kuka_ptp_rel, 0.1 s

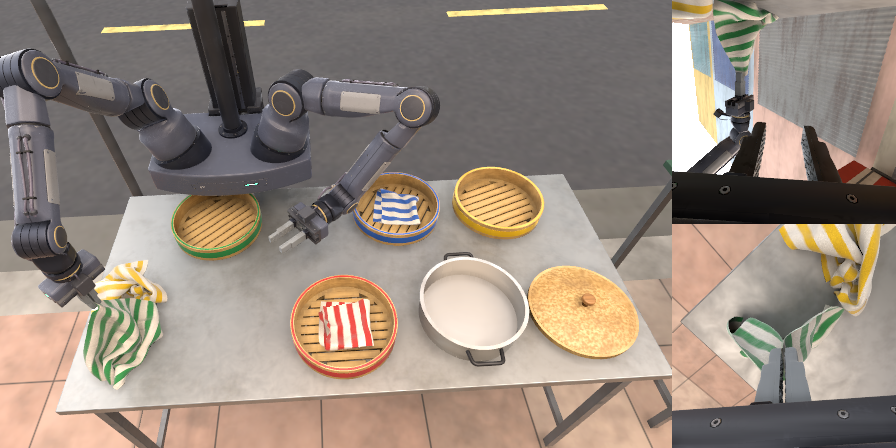R joints 2 44 -7 81 -19 54 -50, 547 -273 933, 0 1 -100, -81 58 1, 3. L joints 60 65 19 124 82 56 -18, 401 140 913, 62 -79 0, 79 62 1, 34. Torso joints 565. Base. Camera 1113 254 1796, -65 3 -76, 7 100 -2

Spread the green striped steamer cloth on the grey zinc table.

R: PTP_REL {A1 -1.85, A2 -1.52, A3 -0.34, A4 0.05, A5 0.34, A6 1.72, A7 2.93}
R: GRIP(2.6)
